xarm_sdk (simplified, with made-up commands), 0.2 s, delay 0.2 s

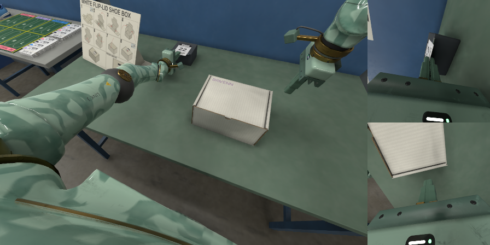R 602 -122 196, 10 7 -99, 99 4 10, 0. L 815 371 78, 100 -1 -10, -10 0 -100, 1. Base. Head 25 55. Camera 156 30 503, 52 24 -82, 42 -91 0
right.set_servo_cartesian([602.4, -122.3, 195.9, 174.1, -3.7, 92.7])
right.set_gripper_position(0)
left.set_servo_cartesian([814.9, 370.5, 77.6, -95.5, -0.2, -90.8])
left.set_gripper_position(8)
base.move(0.0, 0.0, 0.0)
head.move(25.0, 55.0)

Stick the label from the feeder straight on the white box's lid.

right.set_servo_cartesian([602.7, -121.9, 195.8, 174.1, -3.7, 92.7])
left.set_servo_cartesian([801.9, 370.3, 79.9, -95.8, -0.4, -90.8])
left.set_gripper_position(0)
